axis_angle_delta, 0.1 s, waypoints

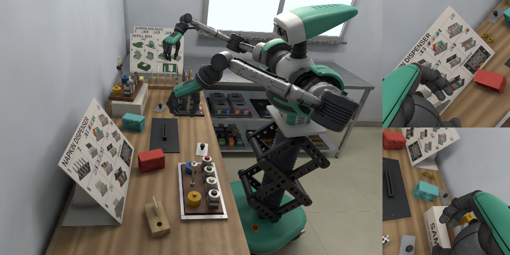R 579 -343 313, 6 4 -100, 67 74 7, 34, tips 15 22 124, 24 71 125, 6 71 126, -10 40 66, -21 39 60. L 549 307 332, 0 -1 -100, -96 29 0, 35, tips 15 -22 124, 24 -72 125, 6 -72 125, -10 -40 66, -22 -39 59. Base. Camera 612 1065 751, -10 -84 -53, -99 8 7

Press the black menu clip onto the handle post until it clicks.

right position: 0.0 -0.1 0.0; thumb: 0.0 0.0 0.1; index: 0.0 0.0 0.0; middle: 0.0 0.0 0.0; ring: 0.0 0.0 0.1; little: 0.0 0.0 0.1
left position: 0.0 -0.1 0.0; rotation: 0.16 -0.06 -0.99 0.7; gripper: 3.4; thumb: 0.0 0.0 0.0; index: 0.0 0.0 0.0; middle: 0.0 0.0 0.0; ring: 0.0 0.0 0.0; little: 0.0 0.0 0.0
base: -0.2 -3.9 1.8
